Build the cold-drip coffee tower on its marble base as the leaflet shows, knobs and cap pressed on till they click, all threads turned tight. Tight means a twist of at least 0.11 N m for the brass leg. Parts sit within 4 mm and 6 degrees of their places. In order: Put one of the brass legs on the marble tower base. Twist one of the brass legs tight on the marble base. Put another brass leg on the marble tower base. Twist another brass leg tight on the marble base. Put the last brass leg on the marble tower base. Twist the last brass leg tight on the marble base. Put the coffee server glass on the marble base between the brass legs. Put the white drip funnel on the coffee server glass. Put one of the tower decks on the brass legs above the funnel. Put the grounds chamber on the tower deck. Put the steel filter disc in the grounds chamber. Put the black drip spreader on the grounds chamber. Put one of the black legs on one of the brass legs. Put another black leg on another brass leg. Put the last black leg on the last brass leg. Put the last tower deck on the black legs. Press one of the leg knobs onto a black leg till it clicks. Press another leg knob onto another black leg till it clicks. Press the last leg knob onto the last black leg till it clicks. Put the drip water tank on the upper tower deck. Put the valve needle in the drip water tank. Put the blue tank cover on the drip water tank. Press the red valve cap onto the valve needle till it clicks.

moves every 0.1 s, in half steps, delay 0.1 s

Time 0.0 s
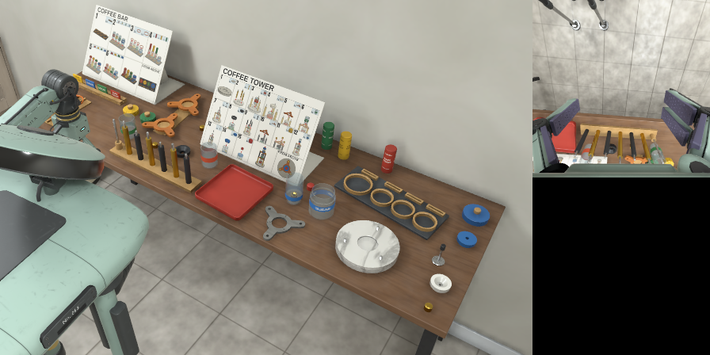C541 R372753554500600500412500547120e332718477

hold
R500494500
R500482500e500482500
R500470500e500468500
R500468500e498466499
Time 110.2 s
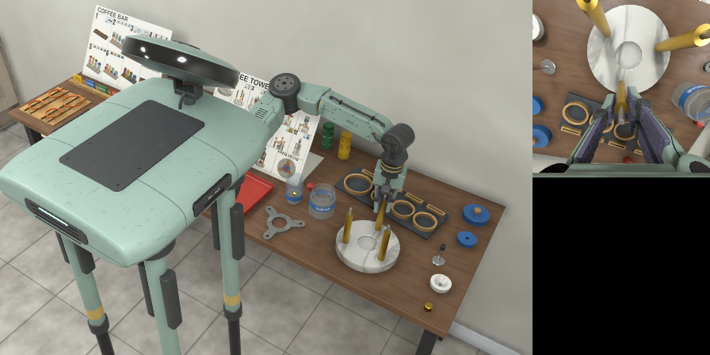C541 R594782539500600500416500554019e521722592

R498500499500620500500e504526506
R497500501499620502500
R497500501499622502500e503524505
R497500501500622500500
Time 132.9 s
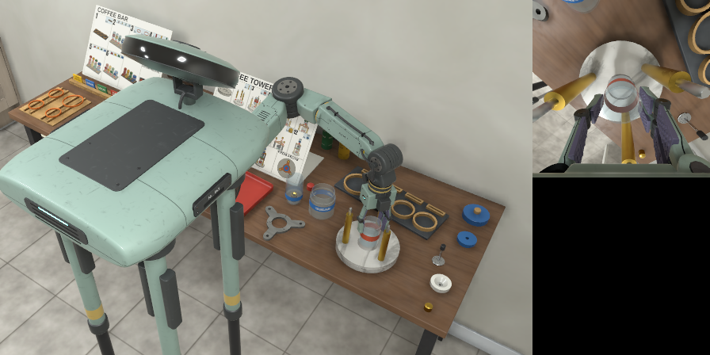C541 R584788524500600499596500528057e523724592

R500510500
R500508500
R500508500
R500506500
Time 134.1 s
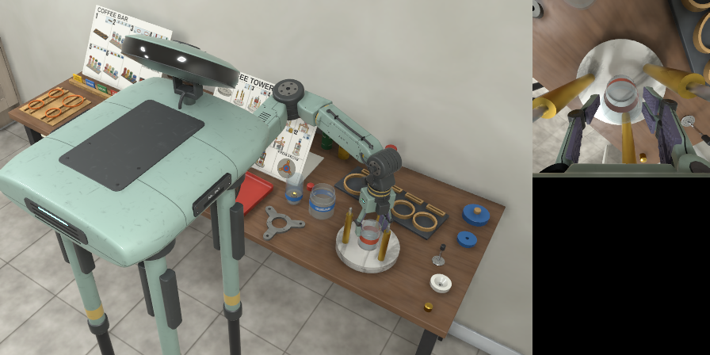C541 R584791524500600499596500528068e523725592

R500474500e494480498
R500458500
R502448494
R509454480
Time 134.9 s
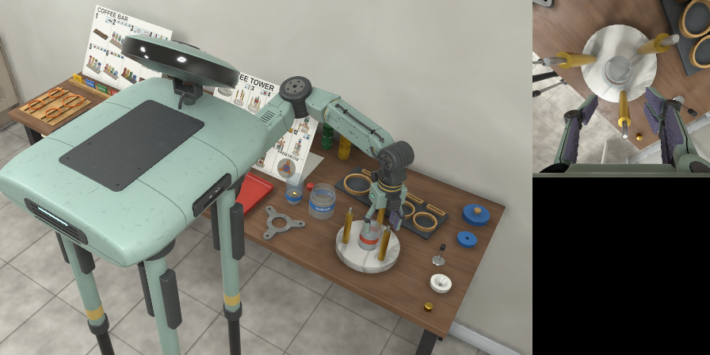C541 R591779511500600499596500528076e533719581

R560518417e569512426
R573520427e566518423
R585520442e560522423
R596522458e553526425
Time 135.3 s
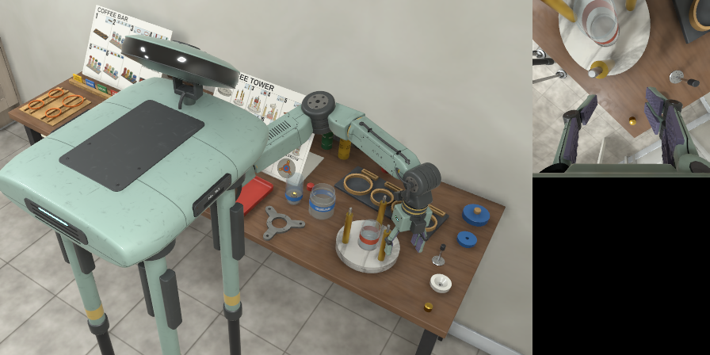C541 R606783496499600500596501528076e547722564

R599524474e546528427
R592532482e537532434
R582544488e534536437
R561552493e524536453
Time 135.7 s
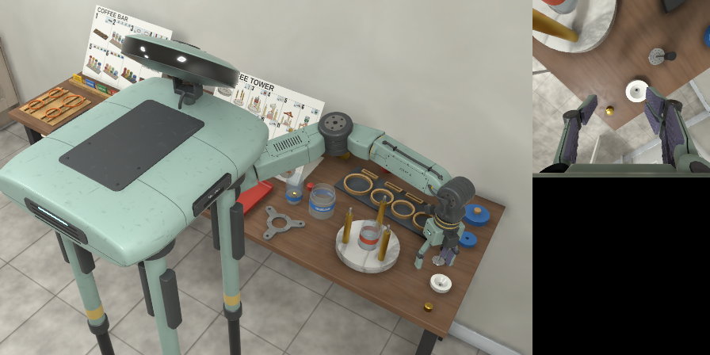C541 R625790491499600499596501528076e556729549

R539554496e513532473
R519542500
R508528503
R501516503
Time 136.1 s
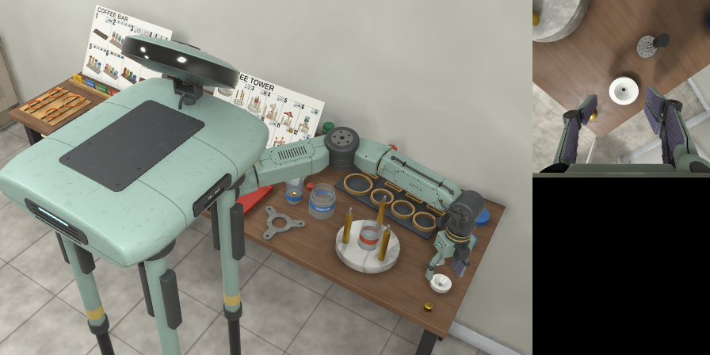C541 R631798490500600499596501528076e558734545

R499510502
R500504500
hold
hold
R502508501
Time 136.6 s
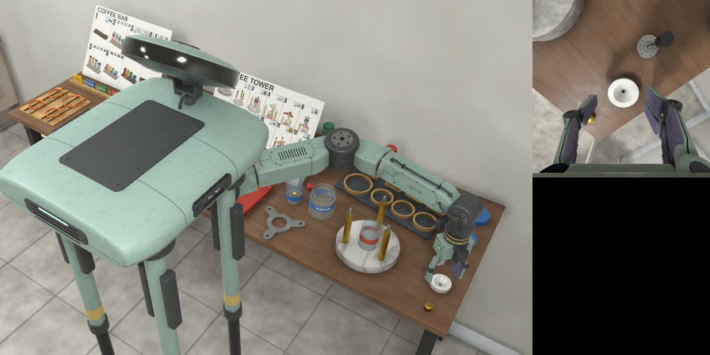C541 R631800490500600499596500528076e558735545

R504518501
R504530501
R503536499
R503530499
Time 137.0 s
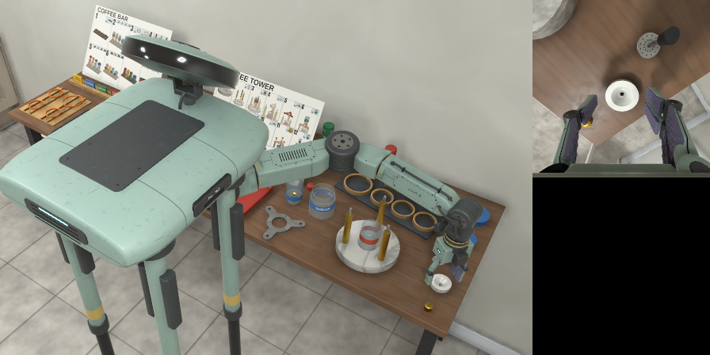C541 R631804490500600499596500528076e559737545

R502518501500500500473
R500510500
R500506500
hold
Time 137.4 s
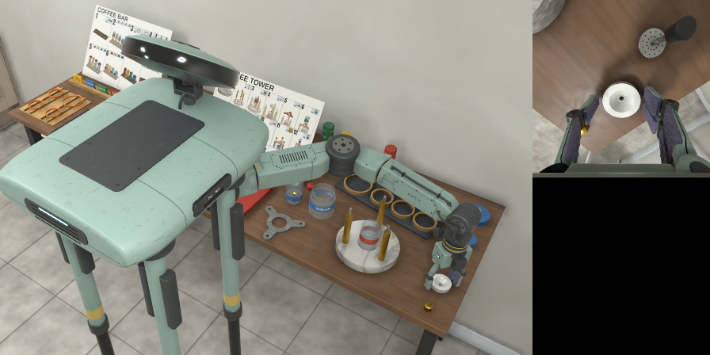C541 R631808490500600499596500528063e559740544

hold
hold
hold
hold
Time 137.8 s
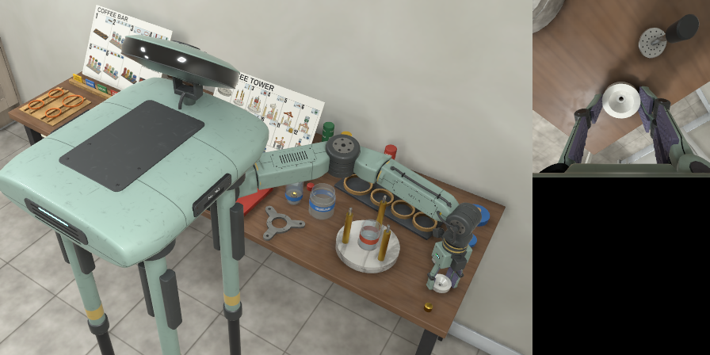C541 R631808490500600499596500528056e559740544

R500484500501500498504
R500470500e500480500
R500464500e498476499
R498468499e501480496
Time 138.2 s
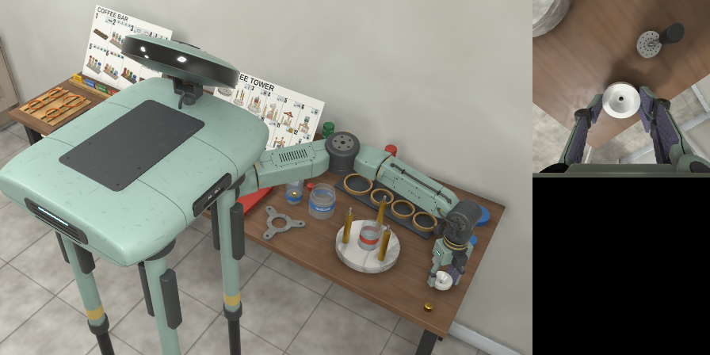C541 R631803490501600500596499528056e559737545

R500480500
hold
hold
R500500500
R500498500
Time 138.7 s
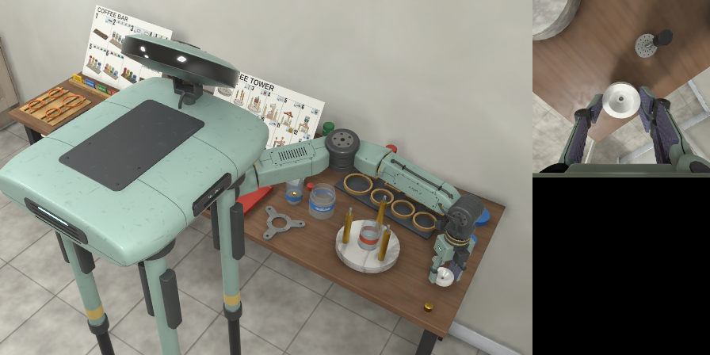C541 R631801490501600500596499528056e558735545

R499488502
R497474503
R491454514499500502500
R487440527
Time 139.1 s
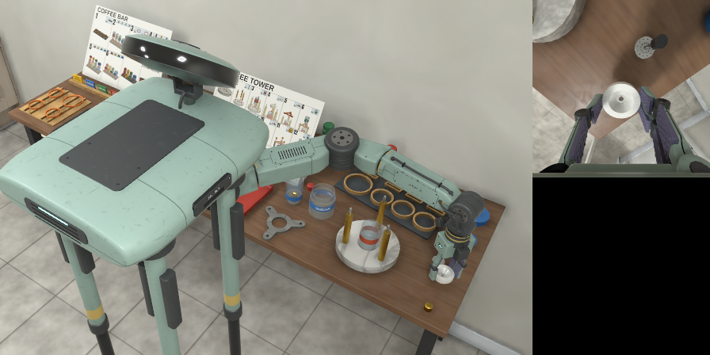C541 R631797491501600500596499528056e558734545

R475444551e478462547
R464452570
R454464581
R446472585e450478585
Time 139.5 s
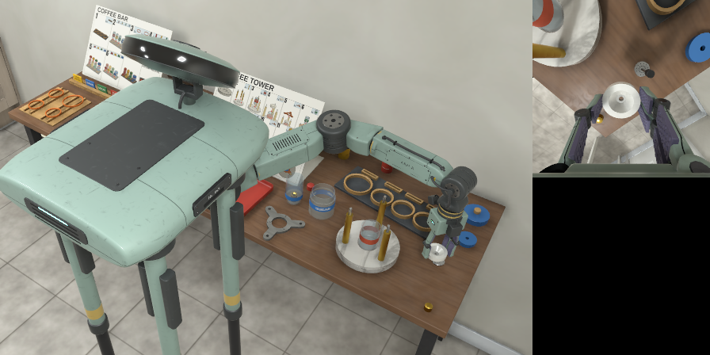C541 R625786503501600499596499528056e553727555

R436476578e443474582
R425476568e438476578
R413476553e435478573
R405478538e433478566
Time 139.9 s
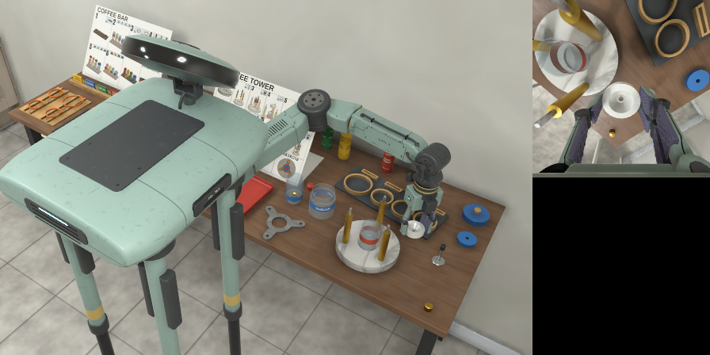C541 R608780520501600499596499528056e537721577

R403482524e437478555
R408488516e443484544
R420498511e450490536
R441510507
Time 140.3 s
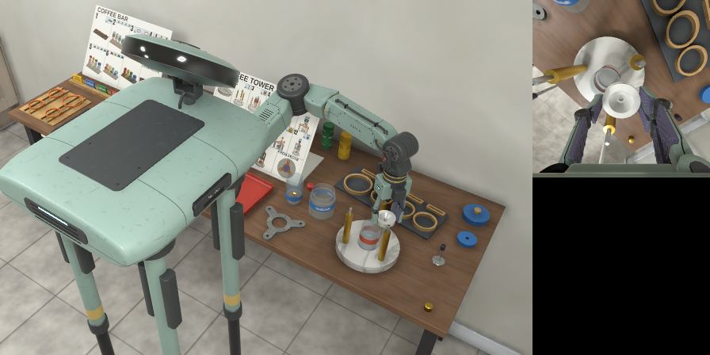C541 R590777523501600500596499528056e527717586

R465516503
R485516501
R496514501
R498510499
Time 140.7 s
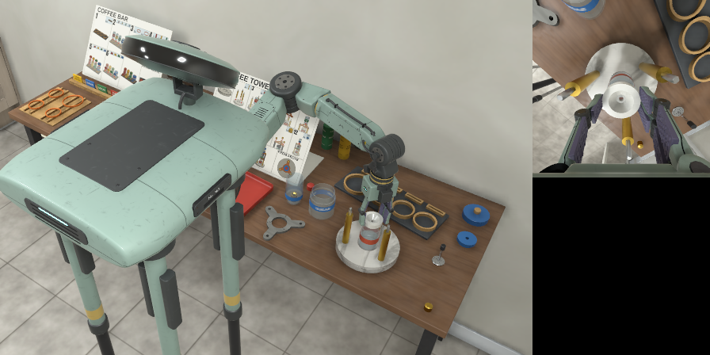C541 R584780524500600499596500528056e522719591

R500504500
hold
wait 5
R500502500504500501500
R499506502510500501500
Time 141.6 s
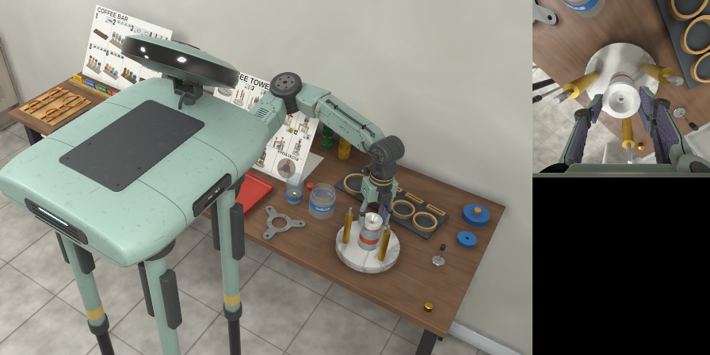C541 R584781524500600499596500528056e522719591

R502506501514500503500
R501506498513500504500
R501506498509500503500
R500506500
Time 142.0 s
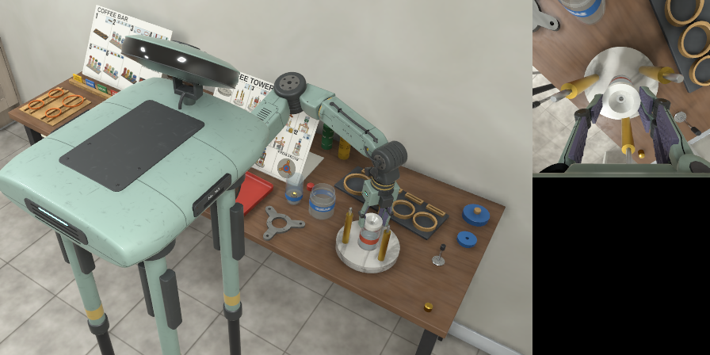C541 R584782524498600508596500528056e525717587

R501504498502500501500
R501502496
R501502496498500499500
R501504498494500498500
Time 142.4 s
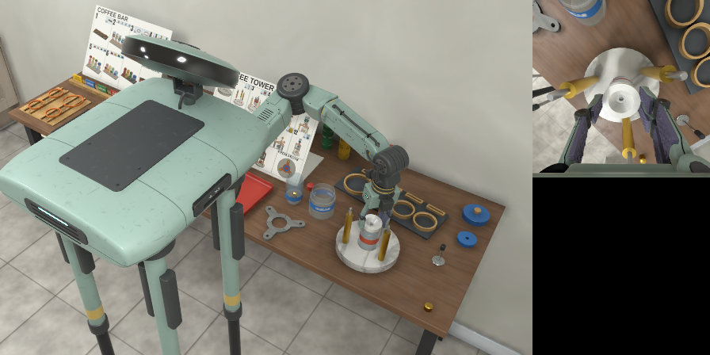C541 R584783524497599510596500528056e527717586

R499506502491500497500
R499506504489500496500
R499504504489500496500e481510519
R499504504491500497500
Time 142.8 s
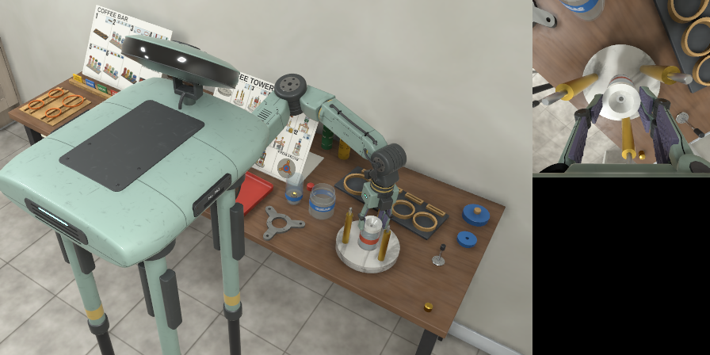C541 R584785524499600503596500528056e523720590

R499502502494500498500
R500502500
hold
hold
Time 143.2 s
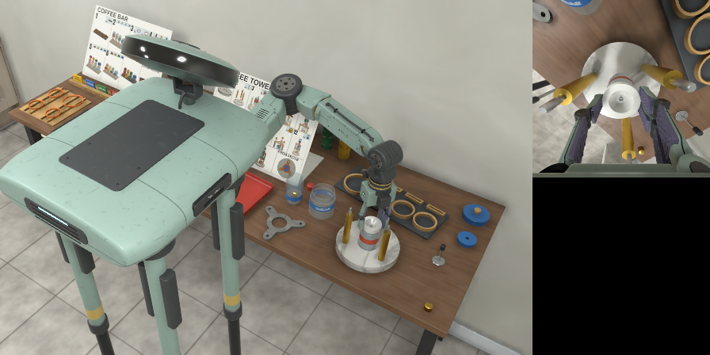C541 R584785525501600500596500528056e522720591

R500502500500500500512
hold
hold
hold
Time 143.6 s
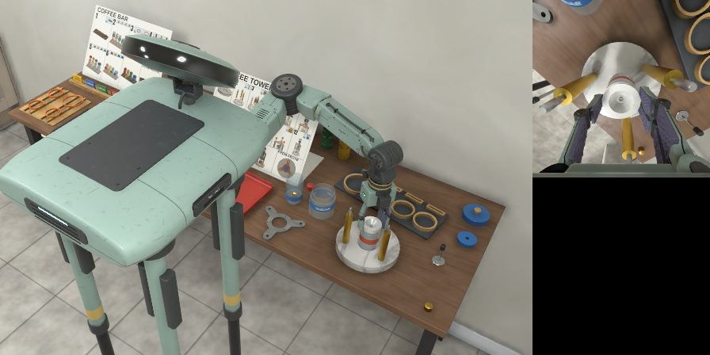C541 R584785525500600500596500528063e522720591

hold
hold
R500492500
R500480500
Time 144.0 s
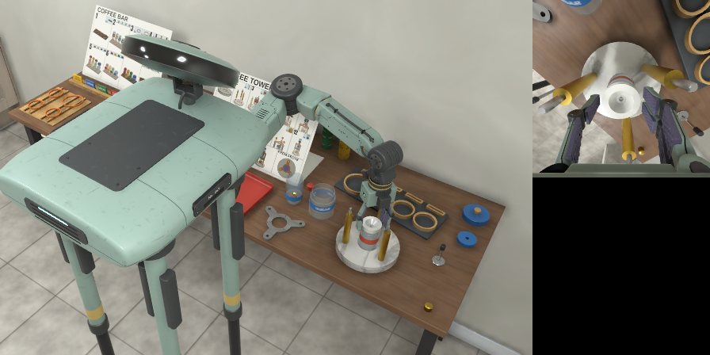C541 R584785524500600500596500528068e522720591

R499458502
R497432503e487466496
R488410511500500500466e475456498
R477396520e465456503
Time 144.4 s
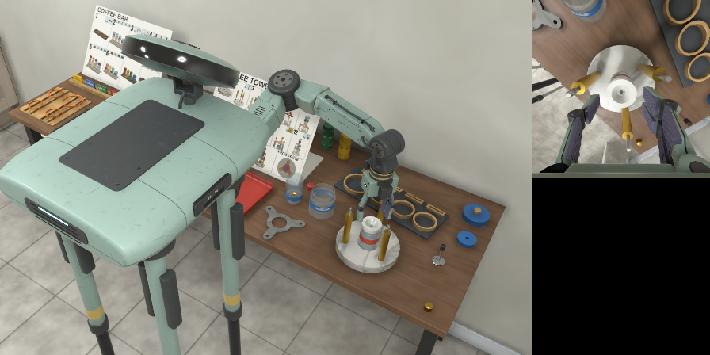C541 R583771526501600500596499528068e519714590

R461400535e449464514
R446420549499500502500e433474524
R430444565499502502500e416488535
R418466576e401504543
